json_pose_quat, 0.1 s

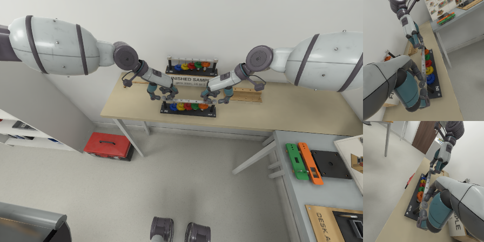R 653 -81 78, 0 0 -100, 3 100 0, 15, tips 24 33 133, 26 83 135, 9 54 93. L 639 164 77, 1 1 -100, -33 94 1, 15, tips 24 -33 133, 26 -83 135, 9 -55 93. Base. Camera 205 10 577, 53 8 -84, 15 -99 0
{"right": {"position": [0.653, -0.081, 0.078], "rotation": [0.000, 0.013, 1.000, -0.001], "gripper": 0.015, "thumb": [0.024, 0.033, 0.133], "index": [0.026, 0.083, 0.135], "middle": [0.009, 0.054, 0.093]}, "left": {"position": [0.639, 0.164, 0.077], "rotation": [0.004, -0.169, 0.986, 0.005], "gripper": 0.015, "thumb": [0.024, -0.033, 0.133], "index": [0.026, -0.083, 0.135], "middle": [0.009, -0.055, 0.093]}, "base": [0.000, 0.000, 0.000]}

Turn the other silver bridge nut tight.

{"right": {"position": [0.653, -0.080, 0.077], "rotation": [-0.002, -0.098, 0.995, -0.002]}, "left": {"position": [0.638, 0.165, 0.078], "rotation": [0.004, -0.277, 0.961, 0.000], "index": [0.025, -0.083, 0.135]}}
